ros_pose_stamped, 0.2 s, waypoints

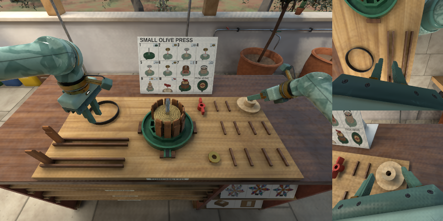R 624 -422 115, 60 25 -76, 38 -92 0, 75. L 442 240 188, 0 -1 -100, -97 23 0, 26. Base. Head 0 48. Camera 138 0 552, 67 0 -74, 0 -100 0
right_pose: {position: {x: 0.6241, y: -0.4219, z: 0.1148}, orientation: {x: -0.921, y: -0.184, z: -0.337, w: 0.067}}
right_gripper: {position: 0.0750}
left_pose: {position: {x: 0.4423, y: 0.2401, z: 0.1877}, orientation: {x: 0.622, y: -0.783, z: 0.002, w: 0.004}}
left_gripper: {position: 0.0257}
base: {forward: 0.0000, left: 0.0000, turn_left: 0.000}
head: {pan: -0.001, tilt: 0.837}

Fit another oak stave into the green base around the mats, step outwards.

right_pose: {position: {x: 0.6236, y: -0.4224, z: 0.1143}, orientation: {x: -0.921, y: -0.183, z: -0.336, w: 0.066}}
left_pose: {position: {x: 0.4359, y: 0.3541, z: 0.1772}, orientation: {x: 0.663, y: -0.749, z: -0.001, w: 0.001}}
base: {forward: -0.0001, left: 0.0000, turn_left: 0.001}
